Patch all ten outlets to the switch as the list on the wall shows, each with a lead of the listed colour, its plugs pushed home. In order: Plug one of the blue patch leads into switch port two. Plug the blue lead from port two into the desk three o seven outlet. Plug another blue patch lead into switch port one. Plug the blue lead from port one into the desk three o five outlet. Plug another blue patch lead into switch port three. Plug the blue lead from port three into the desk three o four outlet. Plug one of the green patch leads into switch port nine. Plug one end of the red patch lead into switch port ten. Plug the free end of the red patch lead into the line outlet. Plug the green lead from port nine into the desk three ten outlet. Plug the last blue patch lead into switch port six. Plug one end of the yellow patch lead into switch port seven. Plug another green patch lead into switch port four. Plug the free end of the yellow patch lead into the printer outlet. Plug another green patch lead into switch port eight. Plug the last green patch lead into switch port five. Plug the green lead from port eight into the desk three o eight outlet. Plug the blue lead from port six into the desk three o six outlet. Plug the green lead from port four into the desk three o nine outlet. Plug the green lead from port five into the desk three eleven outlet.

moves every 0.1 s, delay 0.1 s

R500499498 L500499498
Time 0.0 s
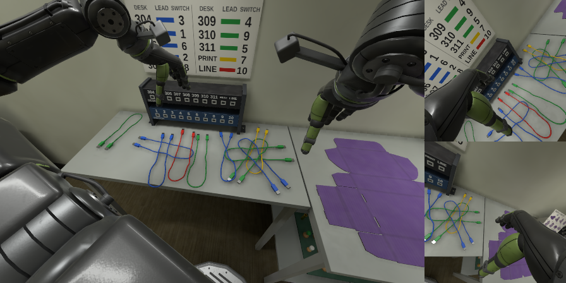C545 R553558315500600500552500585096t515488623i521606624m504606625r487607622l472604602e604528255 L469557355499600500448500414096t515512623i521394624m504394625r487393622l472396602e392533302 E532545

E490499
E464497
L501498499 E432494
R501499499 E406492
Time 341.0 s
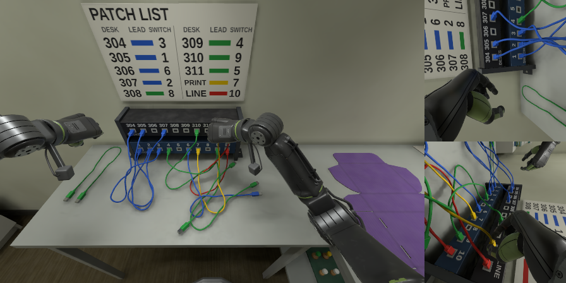C542 R504594360498564577400500498007t516531624i515563626m507543568r490541561l478539556e576606291 L395586344444571542440500420016t515475624i515432625m506456574r490460566l478461559e367551242 E500542

Rt499503501i500494500m499500506r500500505
Rt500505500
Rt500506500i501494500l500500501
Rt500506500i501493500r500500501
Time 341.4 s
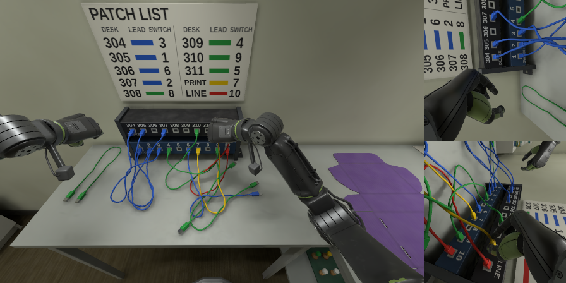C542 R504594360498564576400500498001t515535625i516558626m506543574r490540566l478539559e576606291 L395586344444571542440500420016t515475624i515432625m506456574r490460566l478461559e367551242 E500542

Rt500502499i501497499
Rt500507497i501491496m500500499r500500499l501500499
Rt500507497i501492496m500500497r500500497l501501498
Rt500509497i501491497l501500497
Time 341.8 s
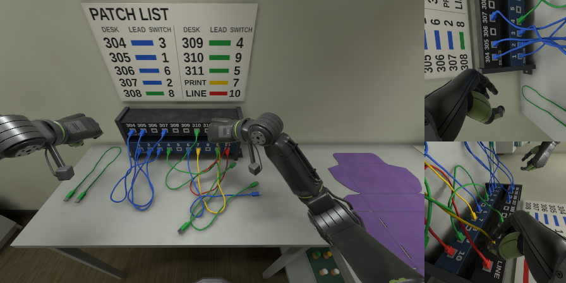C542 R504594360498565576400500498000t516537624i516555625m506544573r490540564l479540558e576606291 L395586344444571542440500420016t515475624i515432625m506456574r490460566l478461559e367551242 E500542

Rt500509498i501490498m500500497r500500497
Rt501510497i502489497m500500497r500500497l500500498
Rt501511497i502488496m500500497r500500497l500500498
R502499501t501513496i502487495m500500497r500500497l500500498
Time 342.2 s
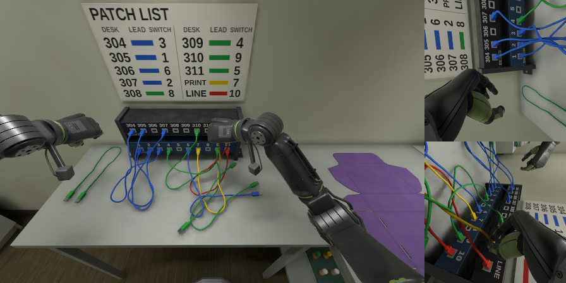C542 R504594360498565576400500498000t516537624i516554626m506544569r490540561l479539555e576606291 L395586344444571542440500420016t515475624i515432625m506456574r490460566l478461559e367551242 E500542

R502499503t501514495i502486494m500500497r500501498l500501498
R502499506t501515495i503485494
R502499508t501516494
R502498510t501517494i503483493
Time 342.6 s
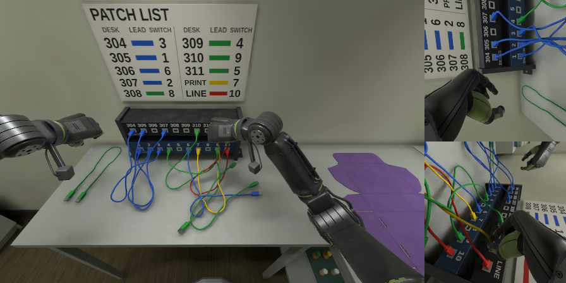C542 R504593361498565576400500497000t517537624i518554626m506544567r490541559l479540554e576606293 L395586345444571543440500420016t515475624i515432625m506456574r490460566l478461559e367551243 E500542

R503499511t500518493i502482492m500500501l500500501
R503500511t500519493
R503499510t500520492i503480491
R503500509t499521491i501479490
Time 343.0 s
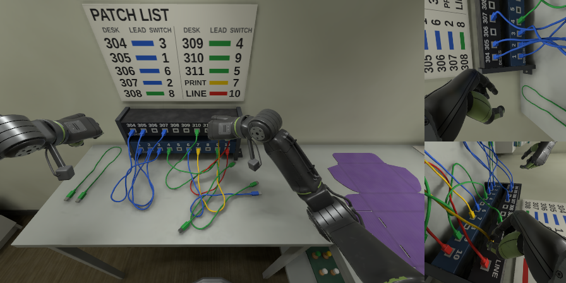C542 R504593363498565576400500497000t519538624i520554626m506544567r490541560l478540554e575605294 L395586345444571543440500420016t515475624i515432625m506456574r490460566l478461559e367551243 E500542

Rt499522491i501478490
Rt500523490i503477489m500500499
hold
Rt500525490i504478489l501500499
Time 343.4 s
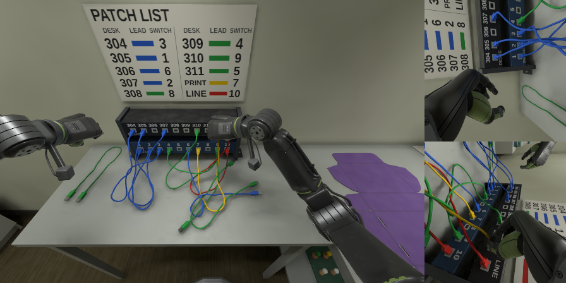C542 R504593363498565576400500497000t518538624i517552625m506544567r490541560l478540554e575605294 L395586345444571543440500420016t515475624i515432625m506456574r490460566l478461559e367551243 E500542

hold
Rt499519493i502484493
R503501508t499516494i502487494
R502500503501501500500t497508497i499495497m500500503r500500502l500500502
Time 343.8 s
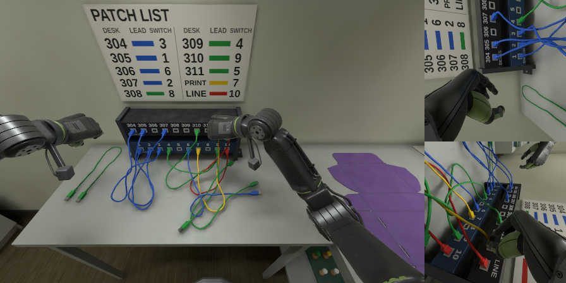C542 R504592363498565576400500497000t520538624i520552625m506544567r490541559l479540554e575605294 L395586345444571543440500420016t515475624i515432625m506456574r490460566l478461559e367551243 E500542

R502501498t496495499i498506499m500500506r500499505
R501500498t496488500i498515500m500500506r500500504l500499505
Rt497487500i498517501m500500502r499501503
Rt498488500i497516501m500500502r500500502l500499503
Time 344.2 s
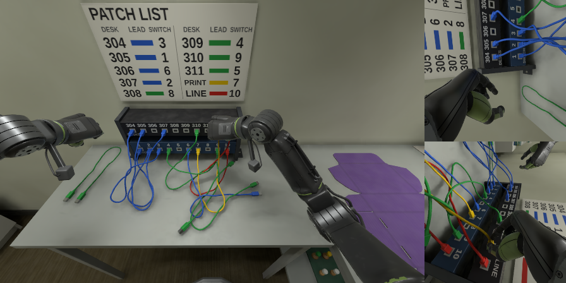C542 R504592361499564577400500498010t516529624i517564625m506544572r490541564l479539558e575605292 L395586344444571542440500420016t515475624i515432625m506456574r490460566l478461559e367551242 E500542

R501495492t499496500i498505500m500500502
R505483477499501501500i499500500
R512476468498504502500t500502500i500497500r500499501
R524485473496509505500
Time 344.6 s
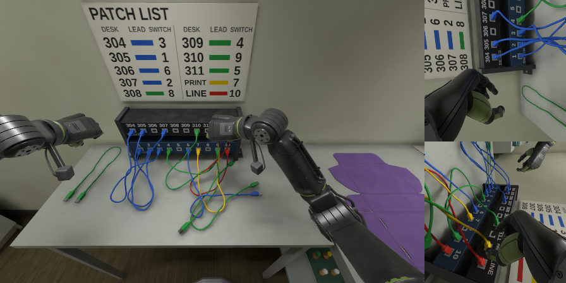C542 R506587353499565576400499500017t515525624i515569625m506543574r490540565l478539559e577604292 L395586344444571542440500420016t515475624i515432625m506456574r490460566l478461559e367551242 E500542

R534497483493514507500t500501500
R538504488492515508500
R535507491492515508500e512511483
R528511493492515507500
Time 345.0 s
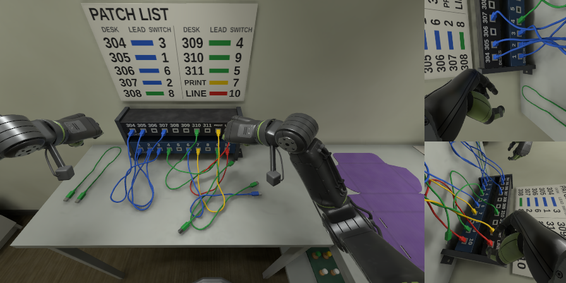C542 R521588347507574567403488522015t515526624i515568625m506543574r490540566l478539559e584608285 L395586344444571542440500420016t515475624i515432625m506456574r490460566l478461559e367551242 E500542

R519516495492515507500
R512521496492515507500
R506524498493515507500
R501527500493515507500
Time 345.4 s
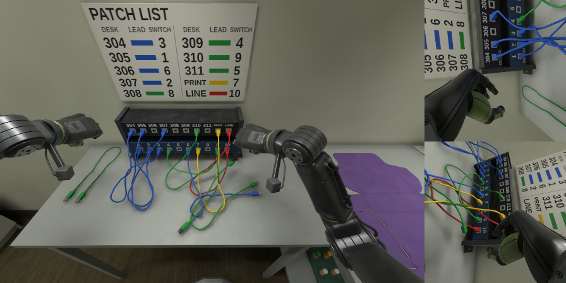C542 R527597346512582555413482546015t515526624i515568625m506543574r490540566l478539559e584614279 L395586344444571542440500420016t515475624i515432625m506456574r490460566l478461559e367551242 E500542

R496528502493513507500
R489525505496509505500
R484521507498505502500
R482517508
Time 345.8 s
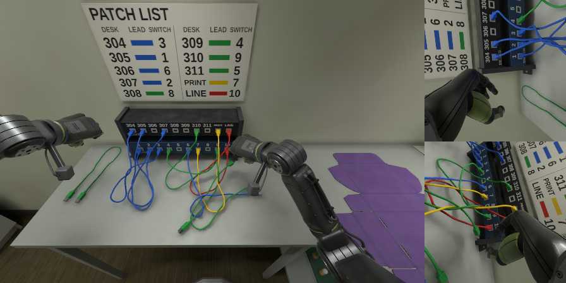C542 R523609348514587547422480559015t515526624i515568625m506543574r490540566l478539559e578620275 L395586344444571542440500420016t515475624i515432625m506456574r490460566l478461559e367551242 E500542

R484512507
R491506503
hold
hold
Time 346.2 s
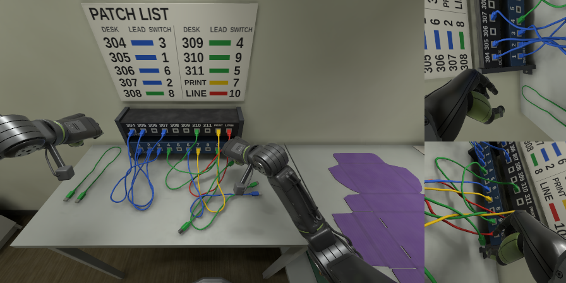C542 R518613350514587547422480559015t515526624i515568625m506543574r490540566l478539559e575621275 L395586344444571542440500420016t515475624i515432625m506456574r490460566l478461559e367551242 E500542

hold
R499503500500501499500
R498507500500501497500
R498508499500501497500
R498508499499501497500
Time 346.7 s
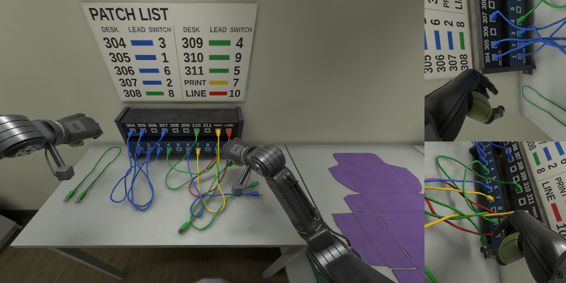C542 R517615350517587547422483560015t515526624i515568625m506543574r490540566l478539559e574621274 L395586344444571542440500420016t515475624i515432625m506456574r490460566l478461559e367551242 E500542

R498508499499500497500
R498507499500500497500
R499505499
hold
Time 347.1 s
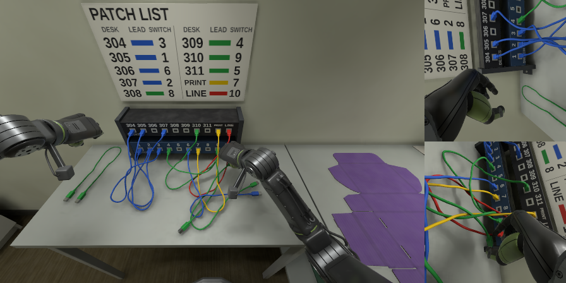C542 R516619350521586546422486561015t515526624i515568625m506543574r490540566l478539559e573622274 L395586344444571542440500420016t515475624i515432625m506456574r490460566l478461559e367551242 E500542

hold
hold
hold
hold
